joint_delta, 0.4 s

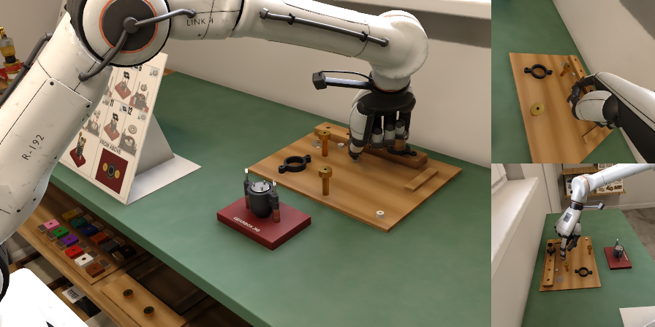R joints 19 39 73 13 66 -92, 738 -130 41, -10 -7 -99, 76 64 -12, 0, tips 47 111 134, 41 155 173, 8 57 91, -14 53 84, -31 53 77. Torso joints 391. Base. Camera -20 -633 566, 58 65 -49, 71 -70 -8

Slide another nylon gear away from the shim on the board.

R453517461482496562500t500500500i500501500m500500500r500500500l500500500
